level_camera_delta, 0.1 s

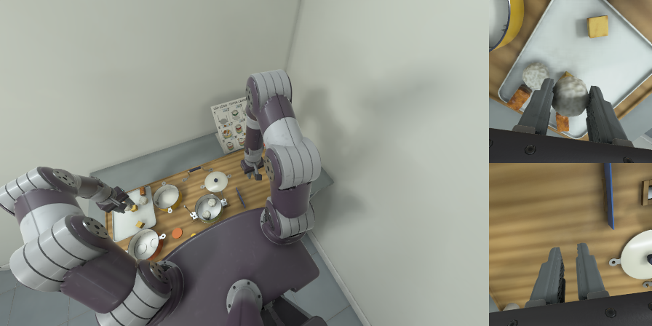R 35 726 389, 0 100 -1, -91 0 -42, 18. L -552 775 245, -1 100 1, -63 0 -77, 40. Base. Camera 887, 0 85 53, 100 0 0

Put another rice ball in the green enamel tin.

R500500500500500500500 L554468500499496499499 B500500500
